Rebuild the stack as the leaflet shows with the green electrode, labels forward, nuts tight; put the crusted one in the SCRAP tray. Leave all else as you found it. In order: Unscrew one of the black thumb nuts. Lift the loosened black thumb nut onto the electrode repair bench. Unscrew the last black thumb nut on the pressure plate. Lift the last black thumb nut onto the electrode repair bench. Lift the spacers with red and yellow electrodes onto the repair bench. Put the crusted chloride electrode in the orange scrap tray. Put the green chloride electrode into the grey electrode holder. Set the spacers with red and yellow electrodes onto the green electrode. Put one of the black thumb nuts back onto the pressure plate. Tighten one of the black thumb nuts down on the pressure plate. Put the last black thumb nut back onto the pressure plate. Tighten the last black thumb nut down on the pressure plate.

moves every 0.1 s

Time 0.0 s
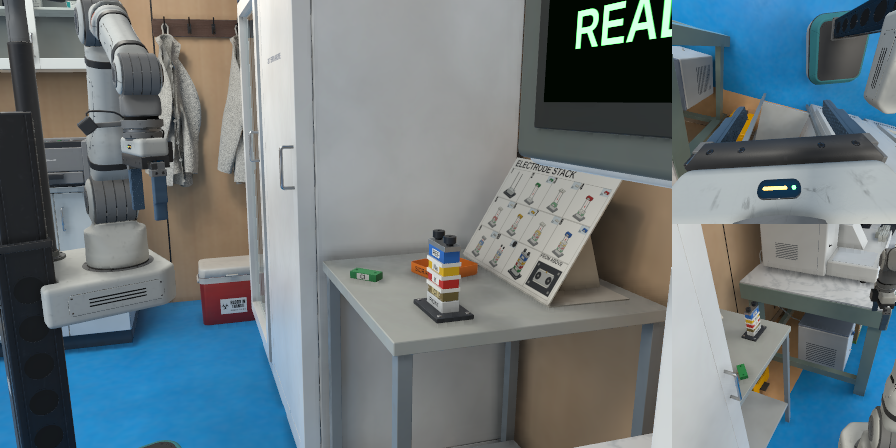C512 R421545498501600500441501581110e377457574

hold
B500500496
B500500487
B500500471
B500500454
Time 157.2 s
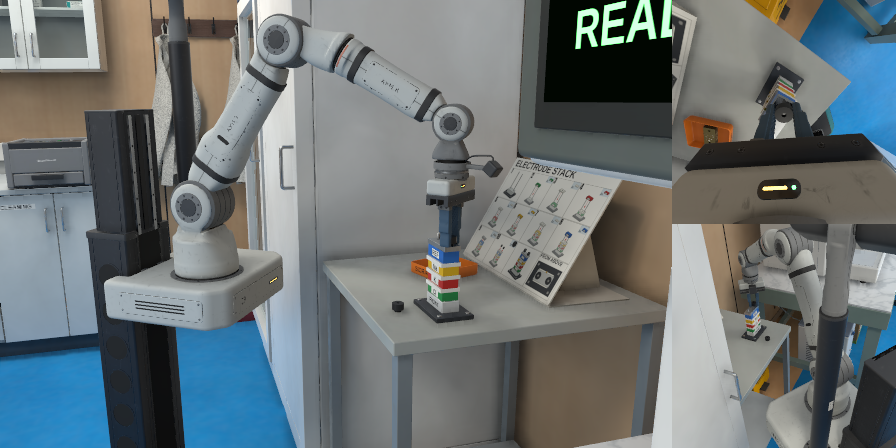C512 R557568528500600500436500424024e478470554

R499500500500546500500
R499500500499556500500
R499500500499558500500
R499500500500558500500
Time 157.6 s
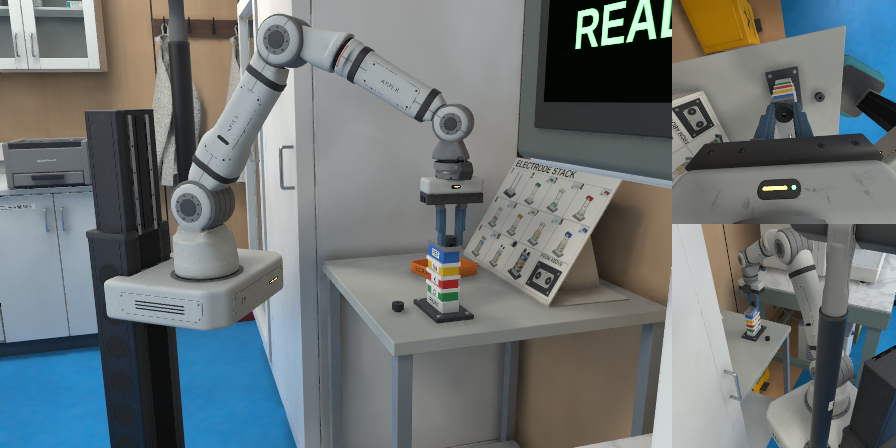C512 R557568528500600500400500494024e478470555

R499500500500557500500
R499500500499557500500
R499500500499558500500
R499500500500558500500
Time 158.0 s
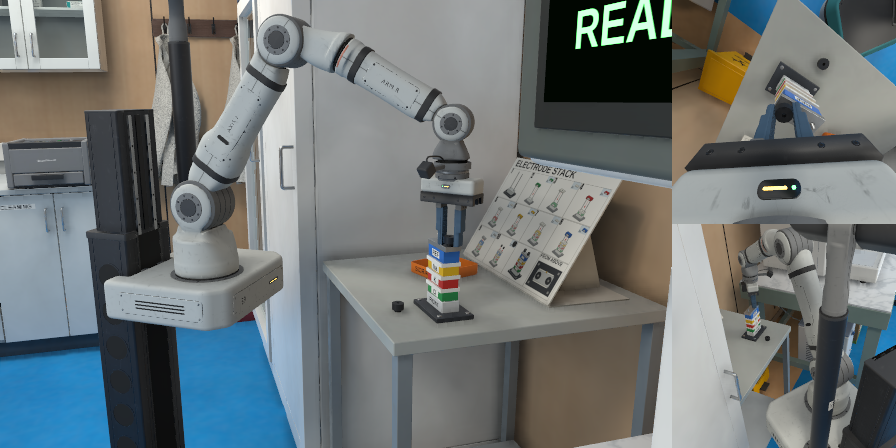C512 R557568528500600500428500569024e478470554

R498500500500558500500
R498500500499557500500
R498500500499557501500
R498500500500558501500
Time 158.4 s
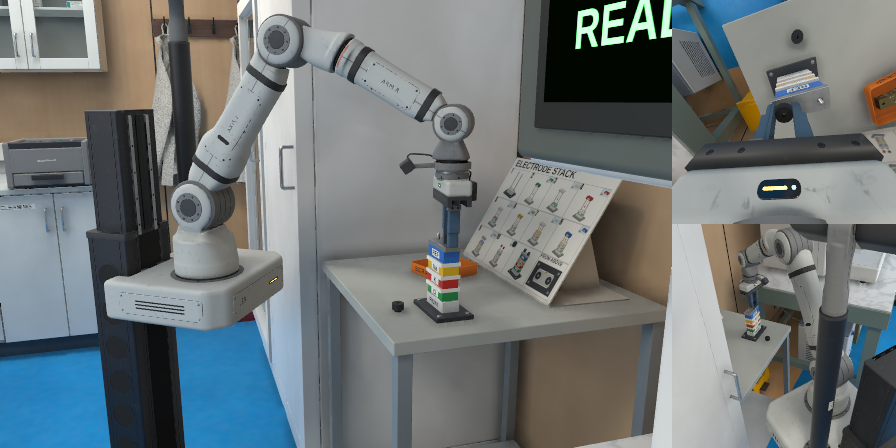C512 R557568527500600500503500600024e478470554

R498500500499558500500
R498500500499557500500
R498500500500558501500
R498500501500558501500
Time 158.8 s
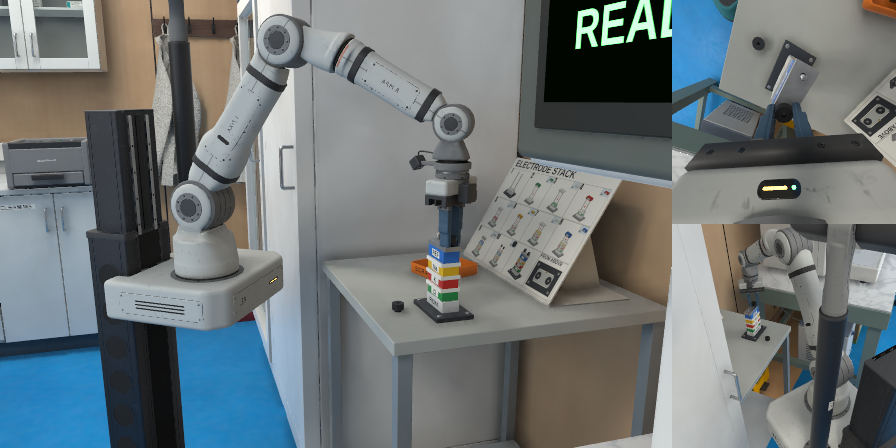C512 R557568527500600501576500565024e478470554

R499500501499558500500
R499500501499558500500
R499500501500554501500
R499500501500535500500
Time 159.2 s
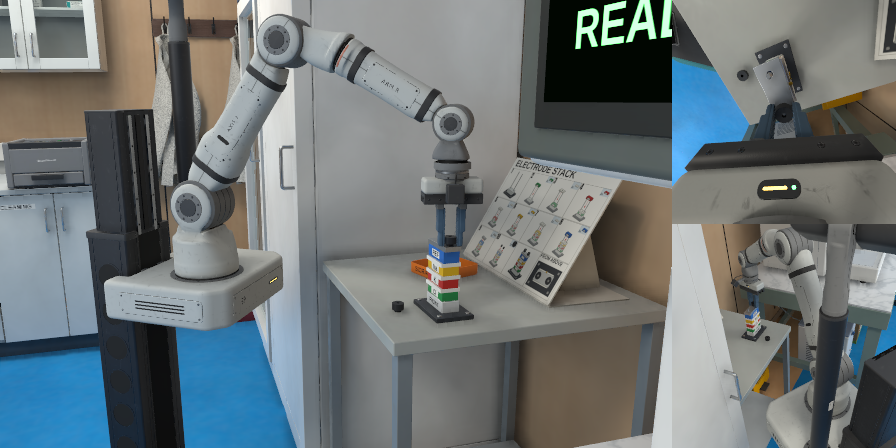C512 R557568527500600500600500494024e478470554

R499500500500514500500
hold
hold
R499500500500522500500
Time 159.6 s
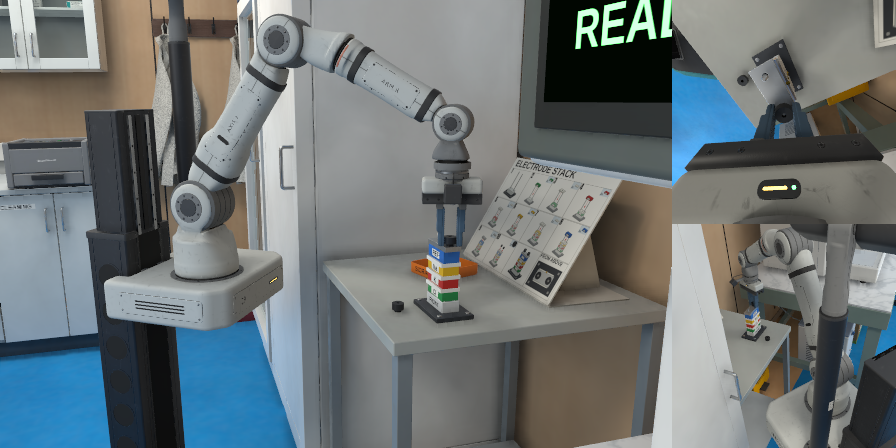C512 R557568527500600500599500486024e478470554

R499500500500540500500
R499500500500532500500
hold
hold
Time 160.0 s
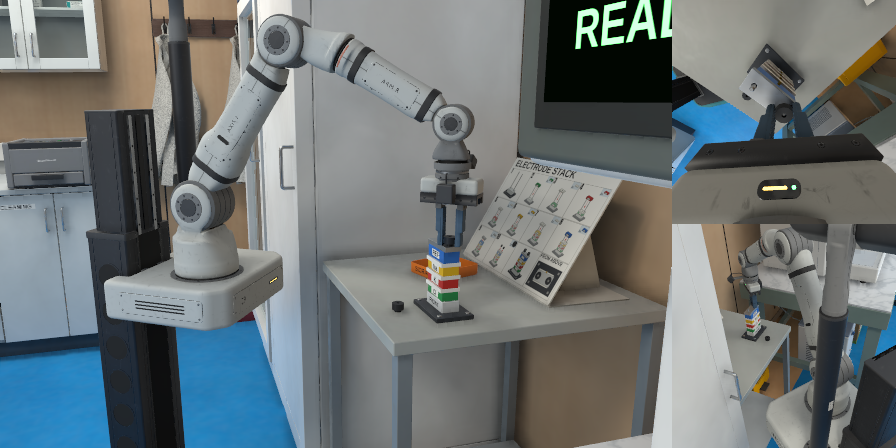C512 R557568527500600500588500452024e478470554

hold
R499500500500501500512
hold
hold
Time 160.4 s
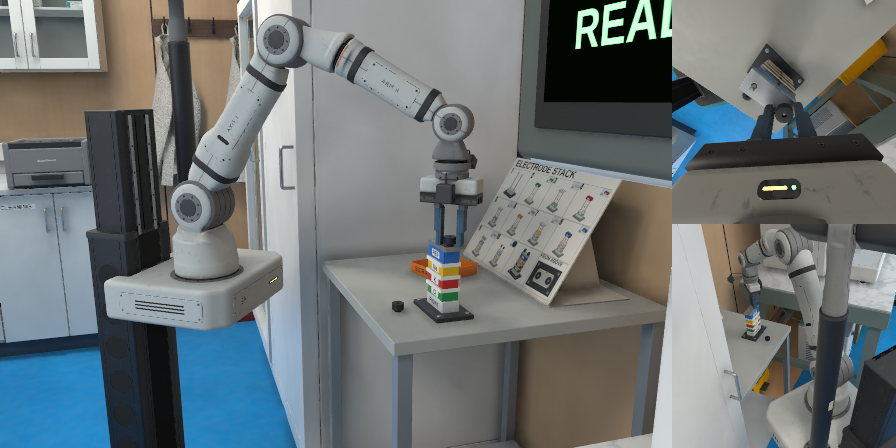C512 R557568527500600500588500452035e478470554

hold
hold
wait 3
R499491500500498500500
R497482501500494500506
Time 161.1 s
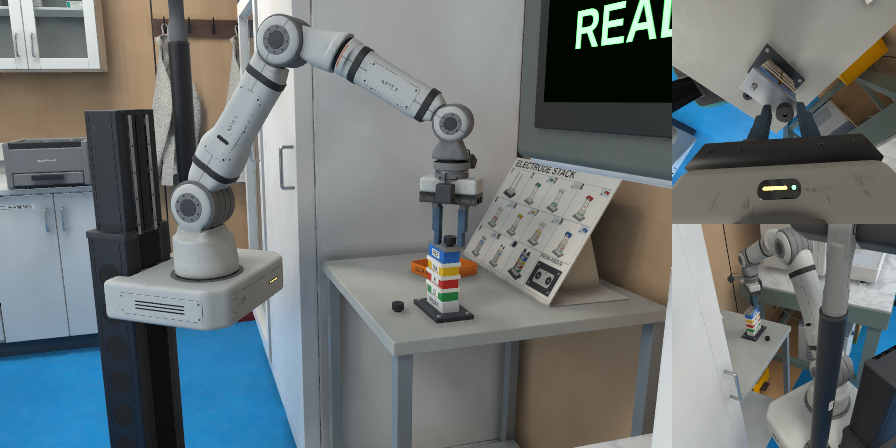C512 R557567527500600500588500452036e477470555

R487479504500485500500
R476483508500476500500
R464486512500468500500
R457488514500464500500
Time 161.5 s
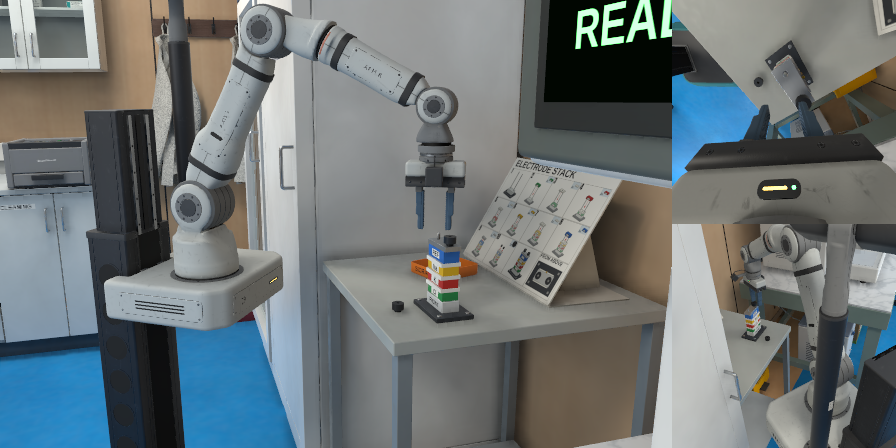C512 R547560530500600500599500483042e467464558

R459494513500466501500
R468504510500470501500
R482522505501470501500
R492537501501467501500
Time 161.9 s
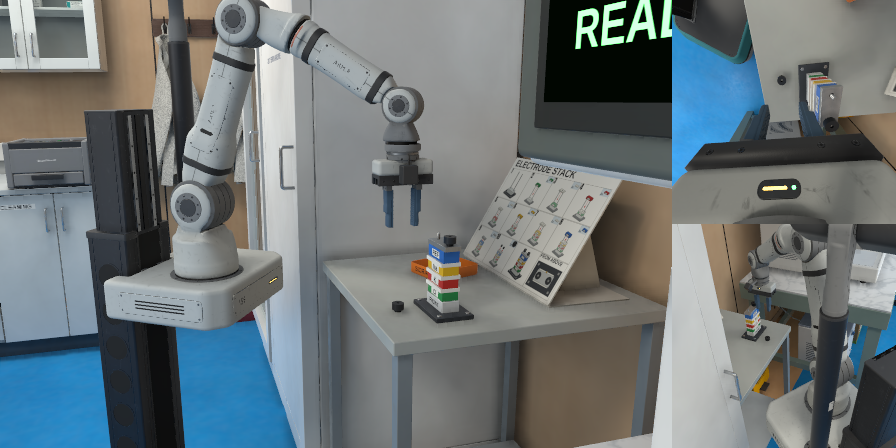C512 R534562535500600500595500531042e457460561

R498548499500463501500
R499551500500460500500
R499551500501459500500
R499549499501461500500
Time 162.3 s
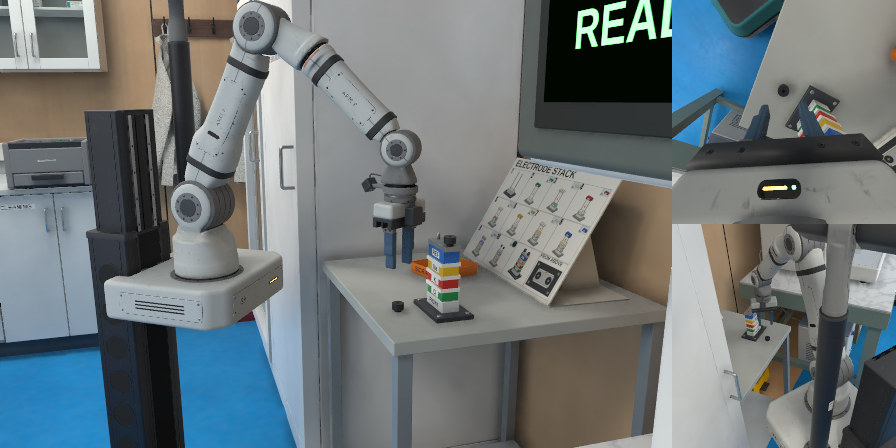C512 R533583534500600500563500578042e467464558

R500540499500469500500
R499528500500478499500
R499513500500489499500
R500504500
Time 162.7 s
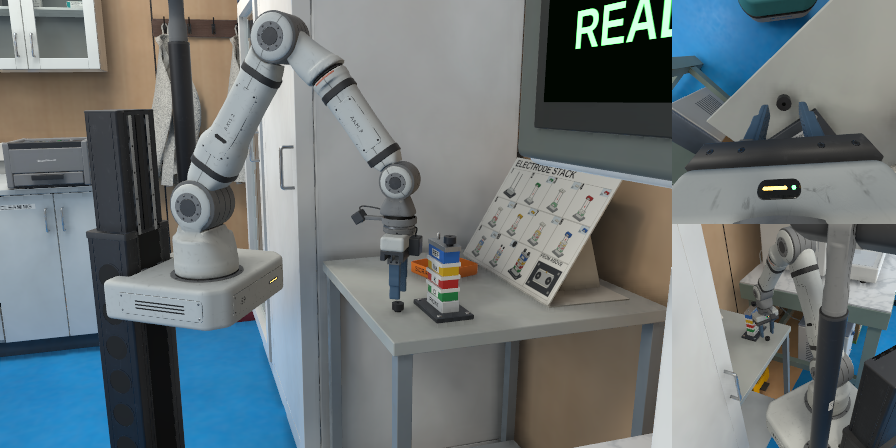C512 R533596534500600500533500594042e475468555

hold
R500499500500500500500
hold
hold
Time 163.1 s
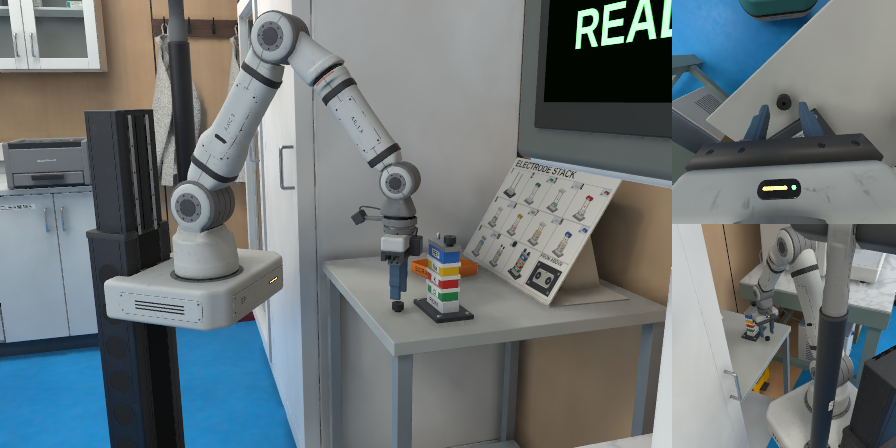C512 R533596534500600500533500594042e475468555

R500509501
R500517501
R500520500
R500517500
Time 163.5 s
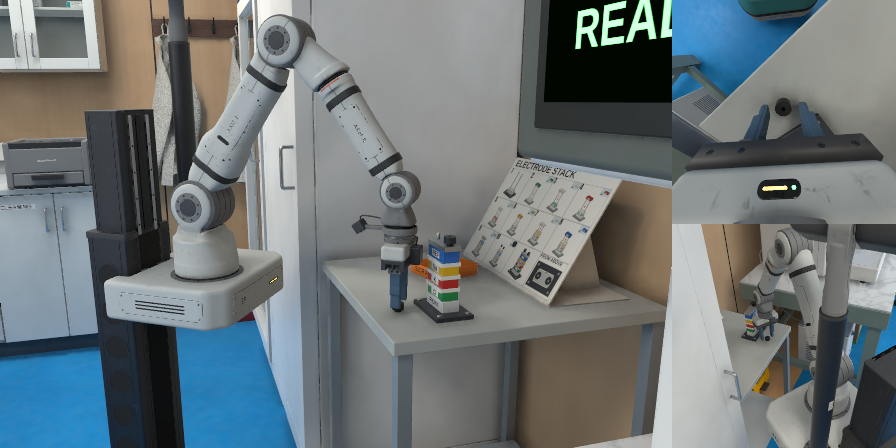C512 R533602534500600500533500594042e478471553

R499510500
hold
R499500500
R500500500500500500473
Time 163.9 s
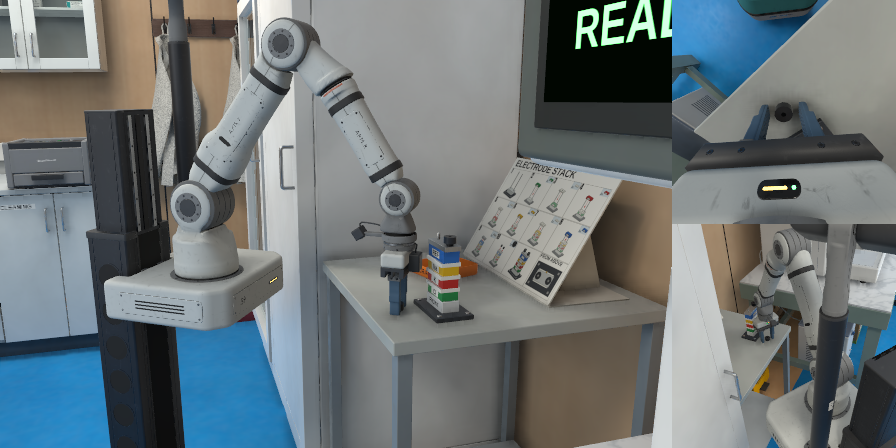C512 R533604534500600500533500594042e480472553

R500500500
hold
hold
hold
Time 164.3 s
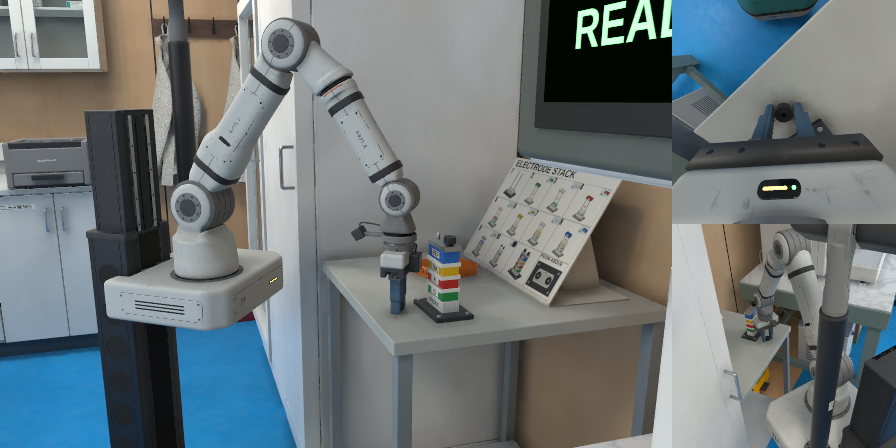C512 R533604534500600500533500594024e480472553

hold
hold
hold
R500491500500493500500
R501481500500484500500
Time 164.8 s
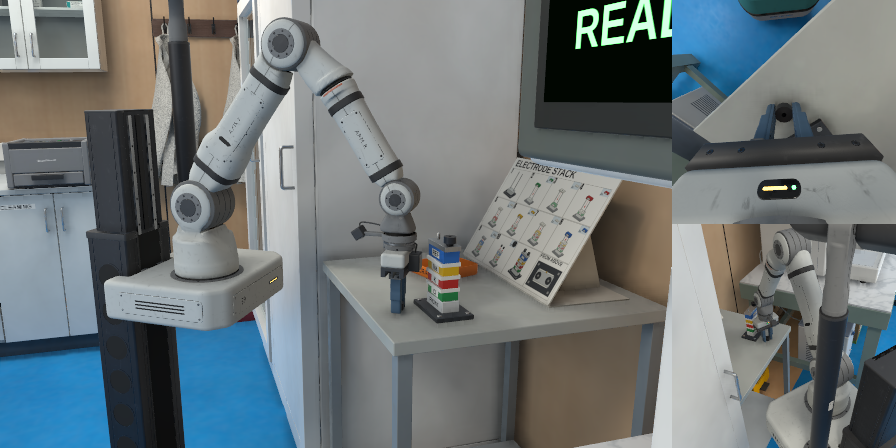C512 R533603534500600500530500595023e479472553

R501474500500471500500
R502473501500460500500
R504472501500455500500
R505471501500453500500
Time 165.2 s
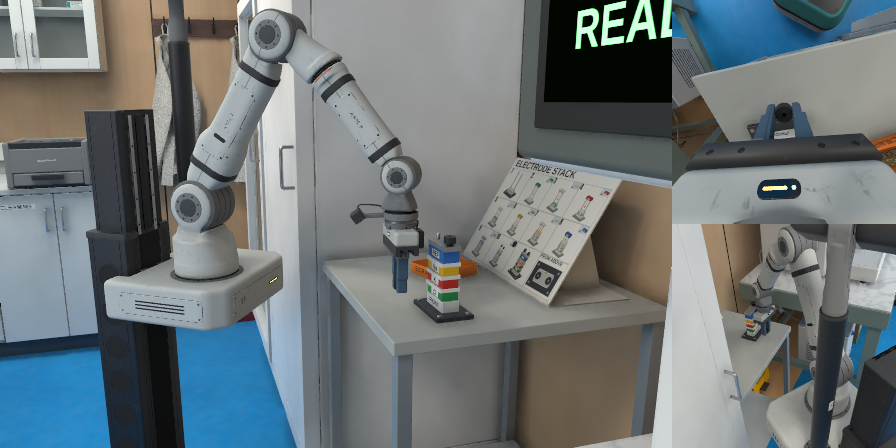C512 R534592534500600500477500597023e473467556

R505471501500453500500
R505472501500453500500
R505472501500453501500
R505472501500453501500
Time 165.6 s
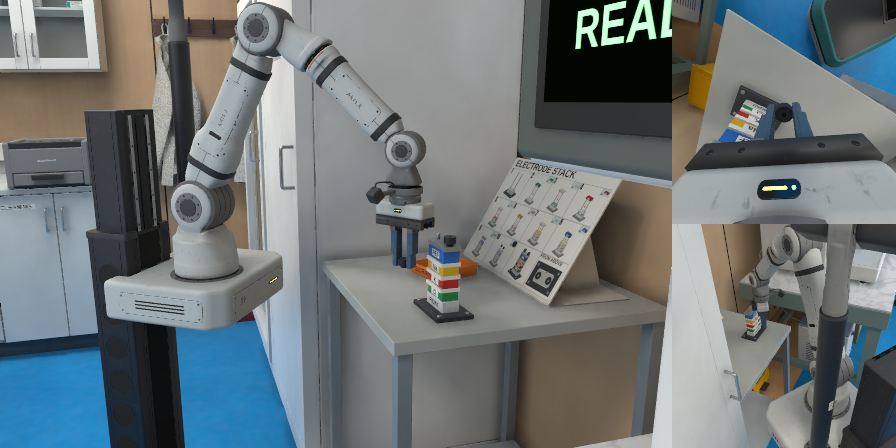C512 R536579535500600500420500560023e467464558

R506472502501453500500
R507473502501453500500
R511474503500453500500
R515476504500453500500
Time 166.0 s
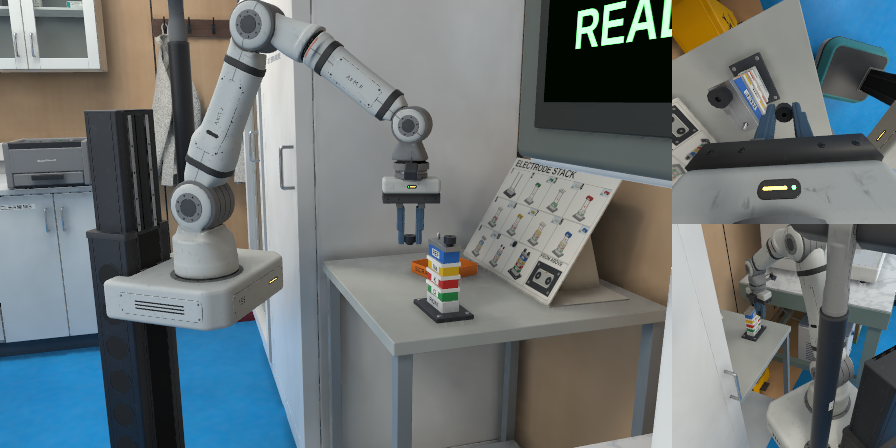C512 R539568536500600500400500494023e463462560

R519481505500453500500
R523485506501453500500
R525490507501454500500
R525495507500456500500
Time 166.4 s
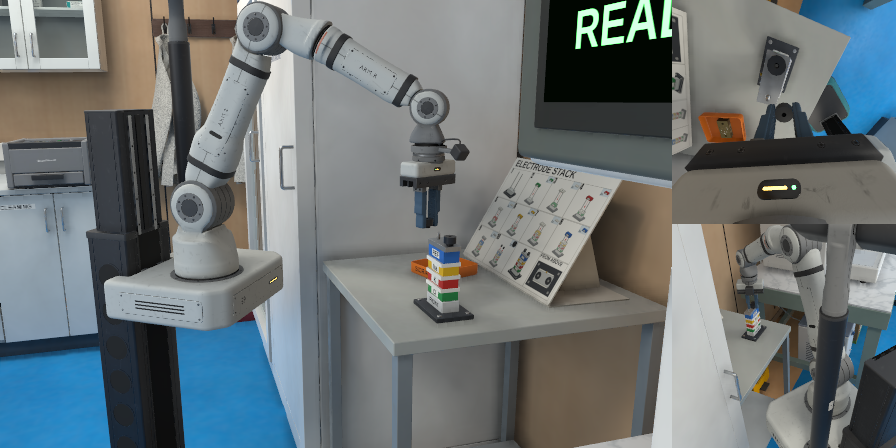C512 R549561539500600500427500432023e467464561

R518503506500466500500
R509509503500478500500
R503507501500489499500
hold
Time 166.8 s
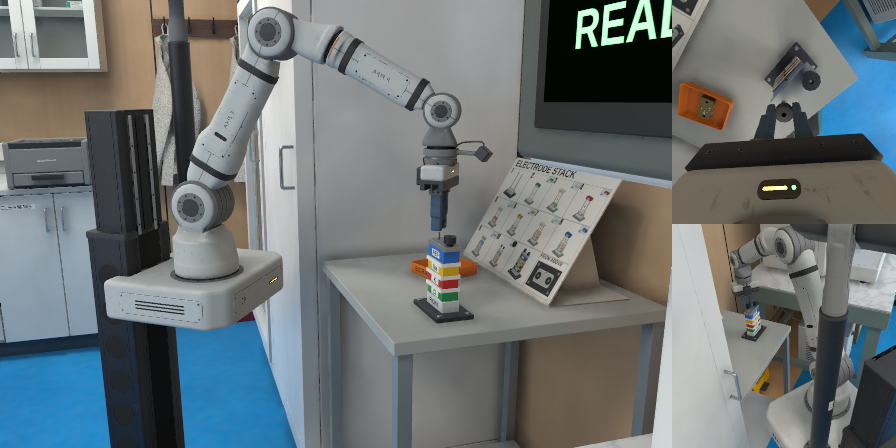C512 R554563540500600500456500410023e472466561

hold
hold
R500503499
R500505499
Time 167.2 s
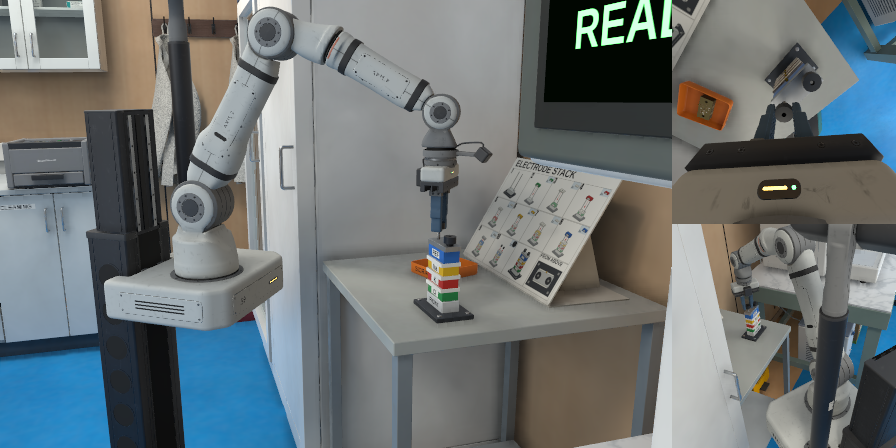C512 R554564540500600500456500410023e472466561

R500506499
R500505499
R500503500
R500501500
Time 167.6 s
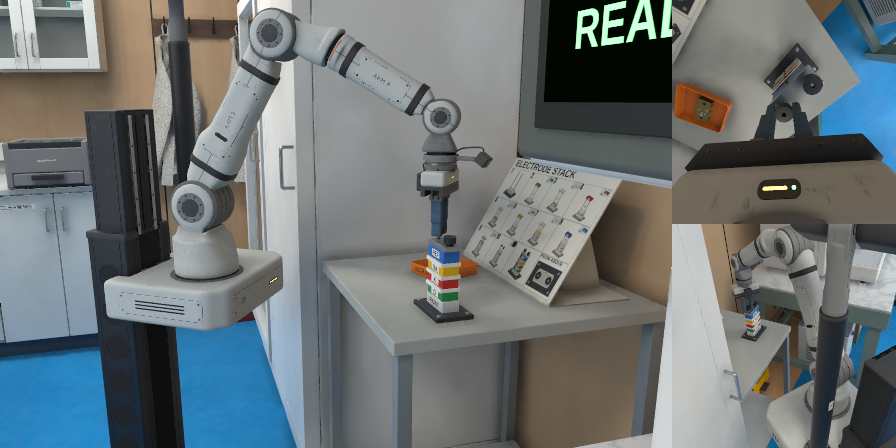C512 R554566540500600500456500410023e473466560

hold
hold
R500502500
R500505500
hold
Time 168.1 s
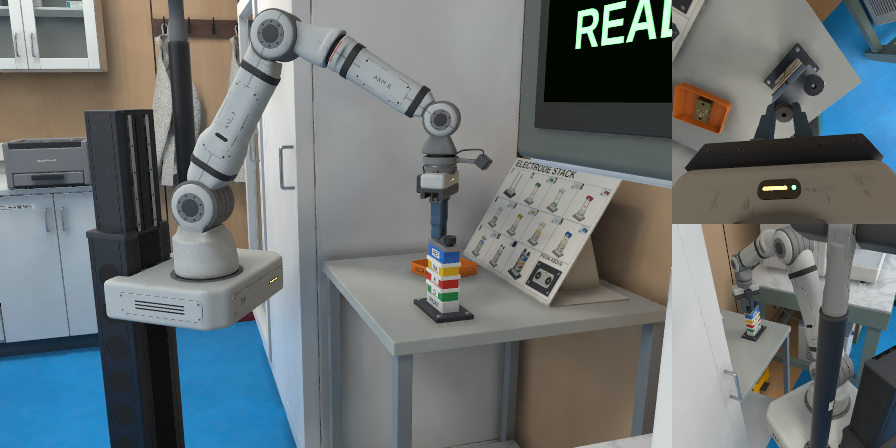C512 R554567540500600500456500410023e473467560

hold
R500501500500523501500
R500501500500547500500
R500501500500556500500
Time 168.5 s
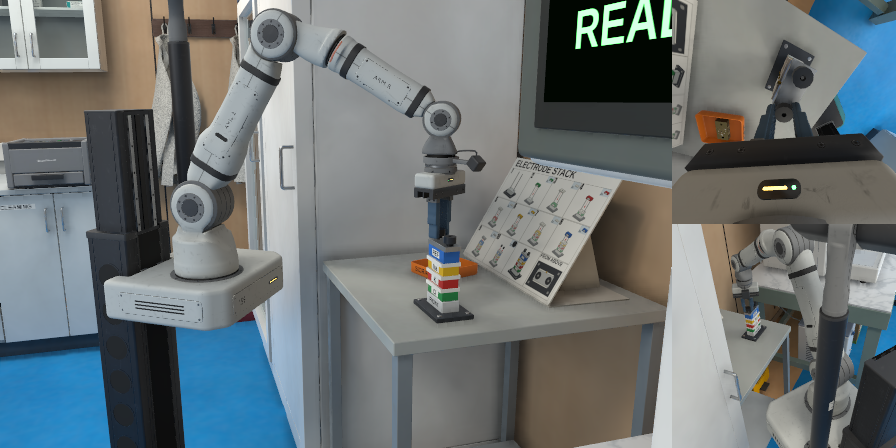C512 R554567540500600500422500437023e473467560

R500501500500557500500
R500501500499557500500
R500501500499557500500
R500501500500556500500
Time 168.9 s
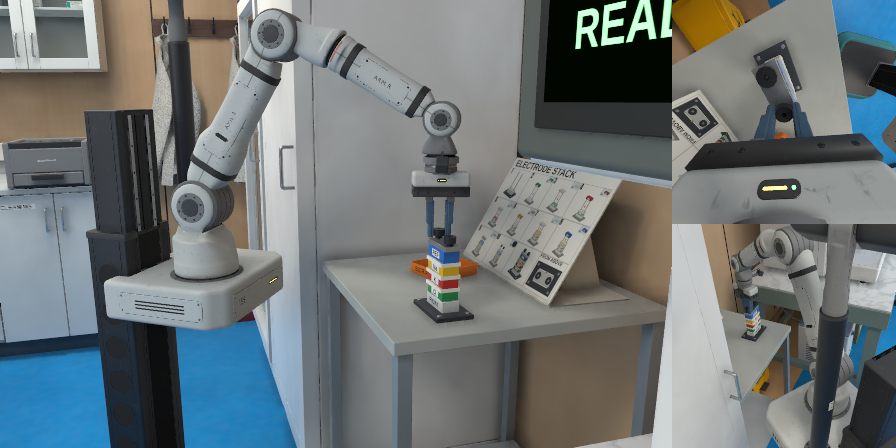C512 R554567540500600500401500515023e474467560

R500501500500556500500
R500501500499557500500
R500501500499557500500
R500501500500556500500
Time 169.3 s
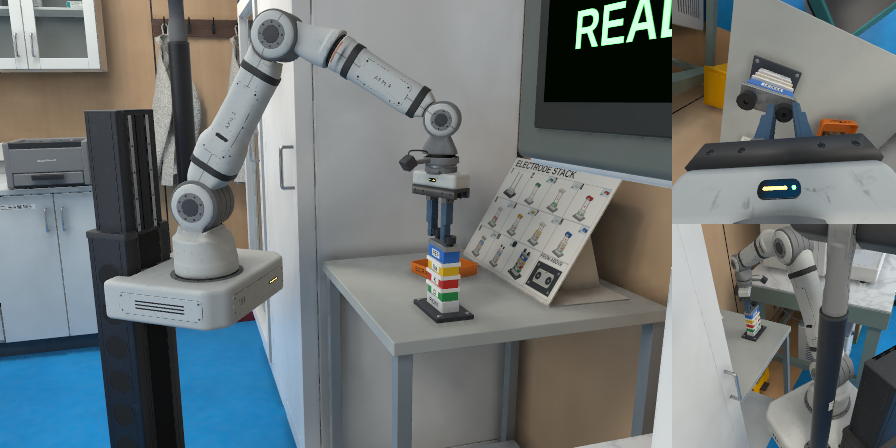C512 R554567540500600500445500583023e474467560

R500501500500556500500
R500501500499557500500
R500501500499557500500
R500501500499556500500
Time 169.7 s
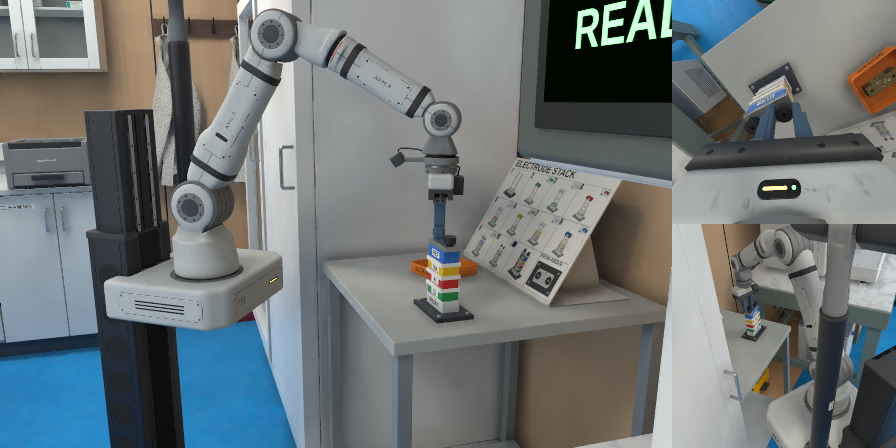C512 R554567540500600500525500597023e474467560

R500501500499556500500
R500501500499557500500
R500501500499557500500
R500501500499556500500
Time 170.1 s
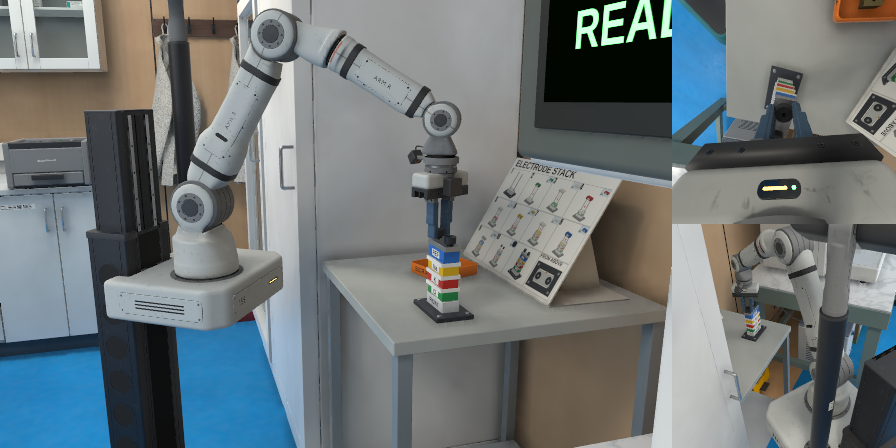C512 R554567540500600500588500547023e474467560

R500501500499556500500
R500501500499557500500
R500501500500557500500
R500501500500556500500
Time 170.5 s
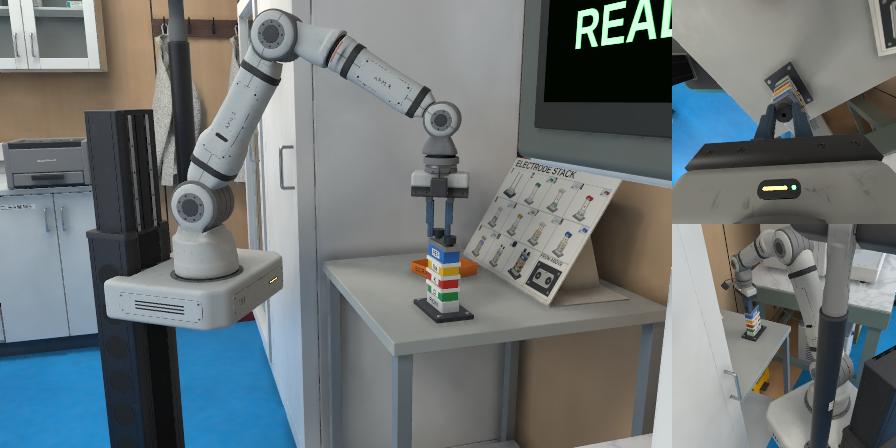C512 R554567540500600500594500466023e474467560

R500501500499556500500
R500501500499557500500
R500501500499557500500
R500501500499556499500
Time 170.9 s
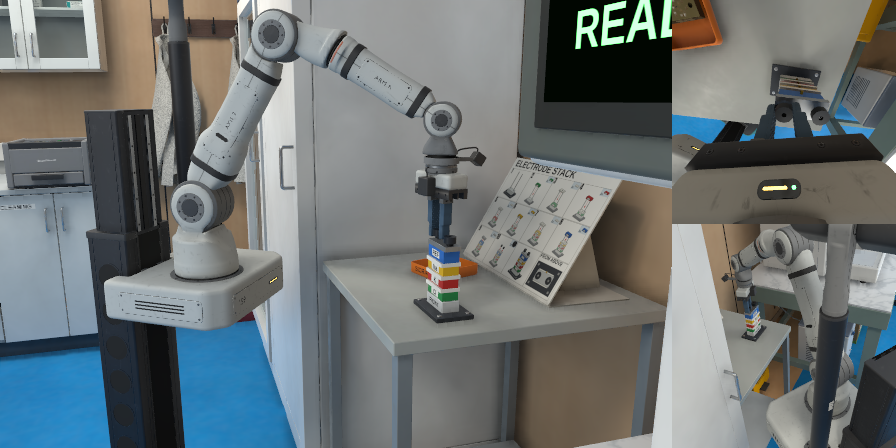C512 R554567540499600500538500407023e474467560

R500501500499553499500
R500501500500535500490
R500501500500514500510
R500501500500503500509
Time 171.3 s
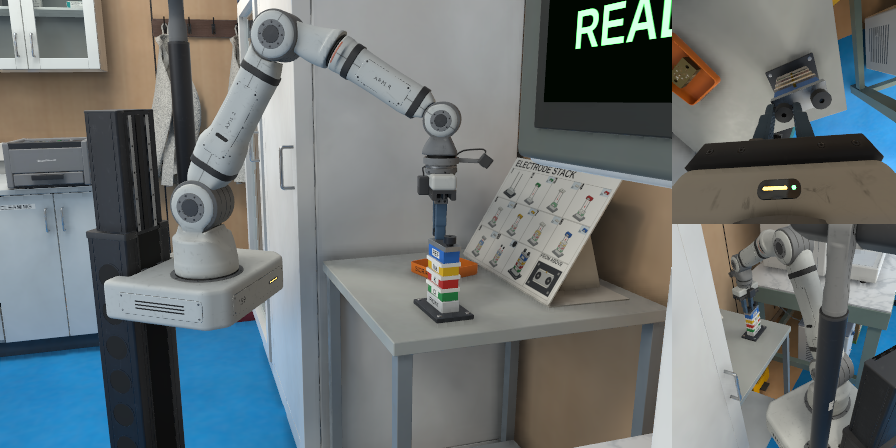C512 R554567540500600500497500400030e474467560

hold
hold
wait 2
R500500500500477500500
R500500500500454500500
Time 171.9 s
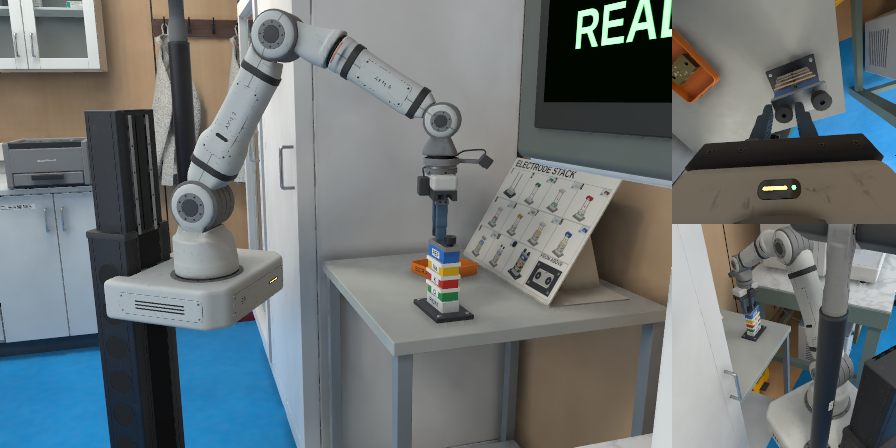C512 R554567540500600500509500400032e474467560

R500500500500444500500
R500499500501444500500
R499499500501444500500
R499500500500443500500
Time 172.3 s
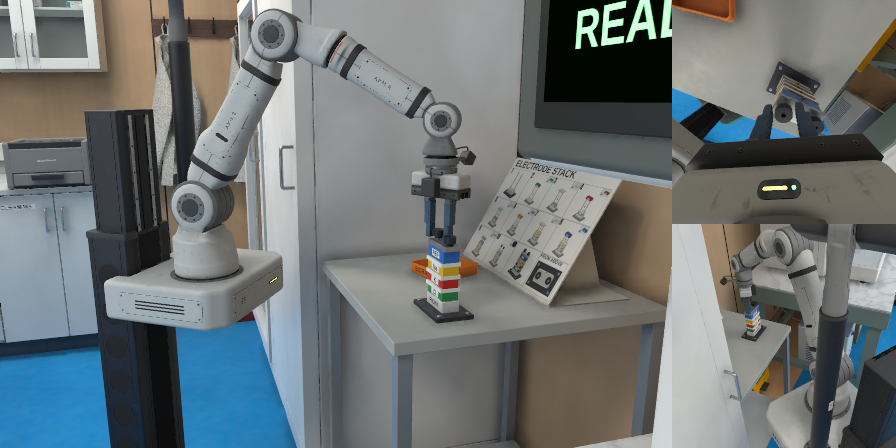C512 R554567540500600500579500439032e474467560

R500500500500443500500
R500500500500444501500
R500500500500444501500
R500500500501443500500
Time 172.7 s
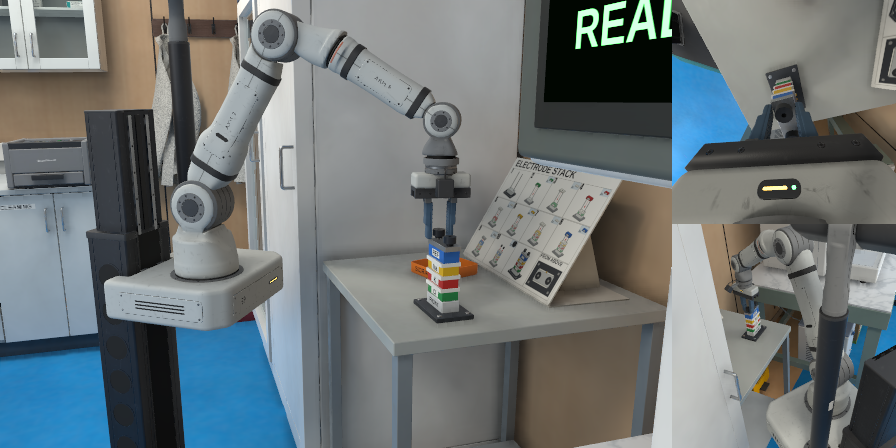C512 R554567540500600500598500518032e474467560

R500499500501443500500
R500500500500444500500
R500500500500444500500
R500500500500444501500
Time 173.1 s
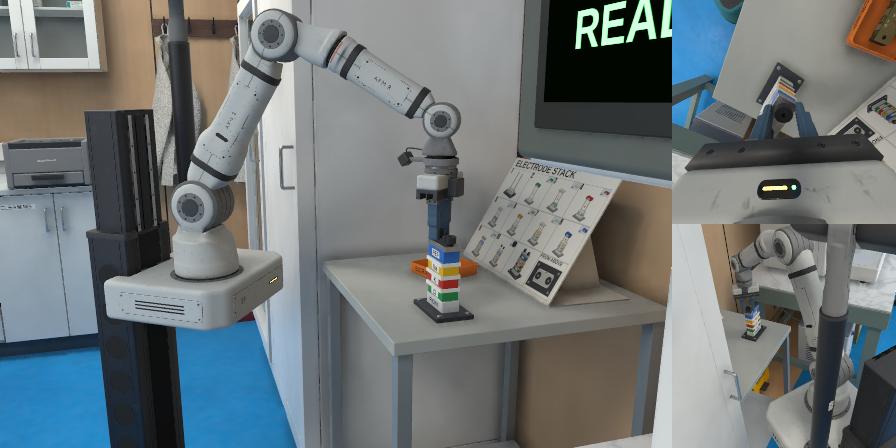C512 R554567540500600500553500585032e474467560

R500499500501444501500
R500500500501443500500
R499500500500443500500
R499500500500444500500
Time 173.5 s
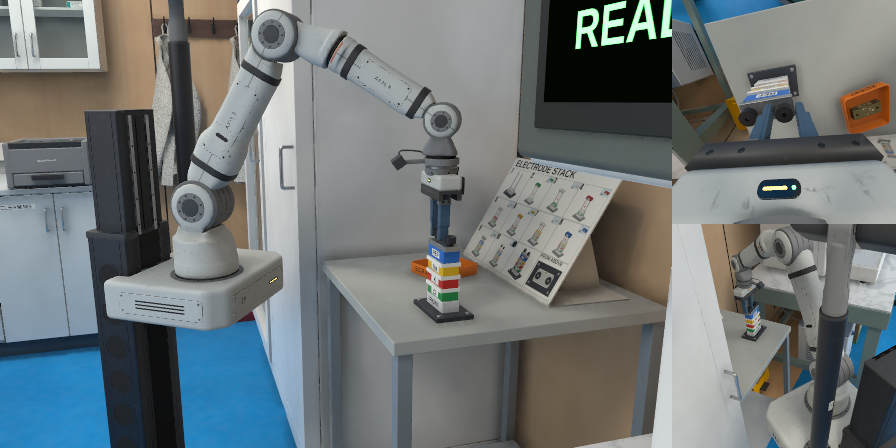C512 R554567540500600500472500596032e474467560

R500500500501444500500
R500500500501444500500
R500500500500444500500
R500499500500443500500
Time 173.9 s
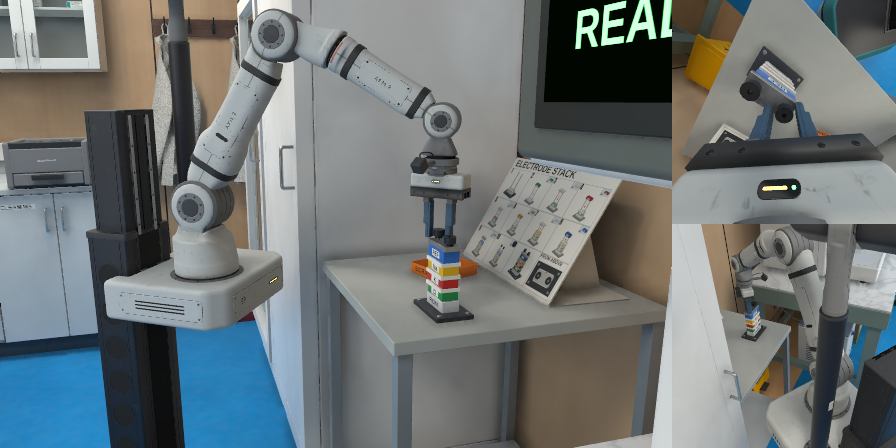C512 R554567540500600500410500544032e474467560

R500499500500443500500
R500500500500444500500
R500500500500444500500
R500500500501443500500
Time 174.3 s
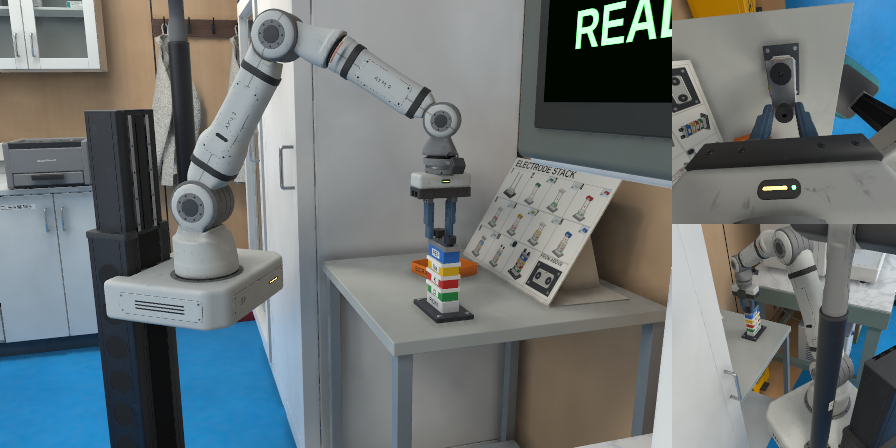C512 R554567540500600500407500463032e474467560

R500500500501443500500
R499500500500447500483
R499500500500466500500
R500499500500486500500
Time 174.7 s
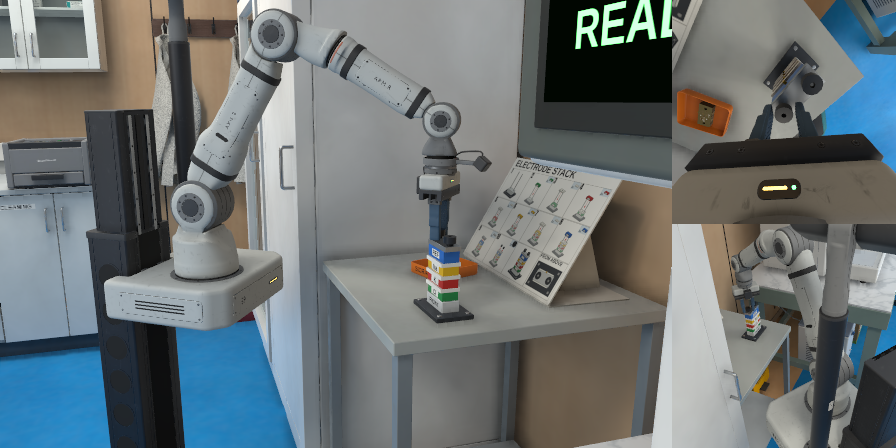C512 R554567540500600500453500412029e474467560

hold
hold
hold
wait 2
R500500500500523500500
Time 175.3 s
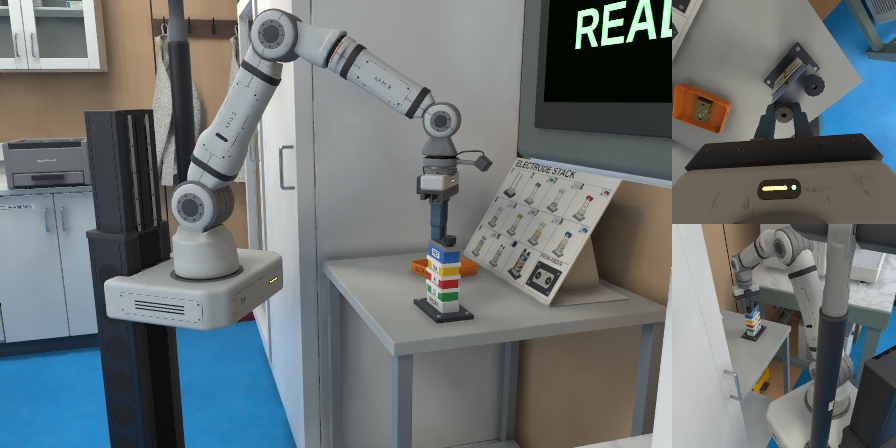C512 R554567540500600500456500410024e474467560

R500500500500546500500
R500500500499556500500
R500500500499556500500
R500500500499556500500
